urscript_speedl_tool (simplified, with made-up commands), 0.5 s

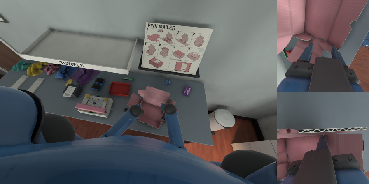R 234 829 328, 13 90 42, 96 0 -29, 0. L 5 821 287, 9 95 31, -27 33 -90, 64. Base. Head 10 60. Camera 917, 0 87 50, 100 0 0

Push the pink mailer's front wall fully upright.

right: speedl(in_tool([-0.001, 0.000, 0.000, 0.00, 0.00, 0.00]), a=5)
right: rq_move(253)
left: speedl(in_tool([0.007, -0.080, 0.056, -0.49, 0.00, 0.00]), a=5)
left: rq_move(81)
set_base([0.000, 0.000, 0.000])
set_head([0.00, 0.00])
